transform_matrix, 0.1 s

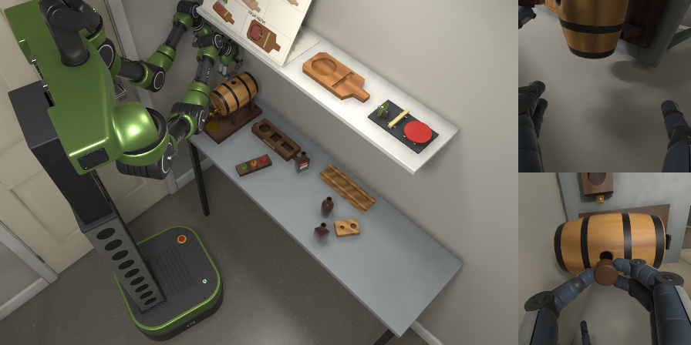R 597 295 260, 9 2 -100, -97 -22 -9, 19, tips 0 -18 144, 12 18 145, -12 16 144. L 645 464 240, 51 -58 -63, -14 67 -73, 126, tips 0 79 143, 12 -78 144, -12 -78 145. Base. Camera -3 -942 1617, 28 47 -84, 86 -51 0
right matrix: 0.217 -0.972 0.090 0.597 -0.976 -0.216 0.024 0.295 -0.004 -0.093 -0.996 0.260; gripper: 0.019; thumb: 0.000 -0.018 0.144; index: 0.012 0.018 0.145; middle: -0.012 0.016 0.144
left matrix: -0.849 -0.139 0.510 0.645 -0.459 0.672 -0.581 0.464 -0.262 -0.728 -0.634 0.240; gripper: 0.126; thumb: 0.000 0.079 0.143; index: 0.012 -0.078 0.144; middle: -0.012 -0.078 0.145
base: 0.000 0.000 0.000

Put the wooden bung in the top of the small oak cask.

right matrix: 0.217 -0.972 0.090 0.597 -0.976 -0.216 0.024 0.294 -0.004 -0.093 -0.996 0.258; gripper: 0.004; thumb: 0.000 -0.005 0.139; index: 0.012 0.003 0.139; middle: -0.012 0.005 0.140
left matrix: -0.849 -0.139 0.510 0.645 -0.459 0.672 -0.581 0.464 -0.262 -0.727 -0.634 0.240; index: 0.012 -0.079 0.145
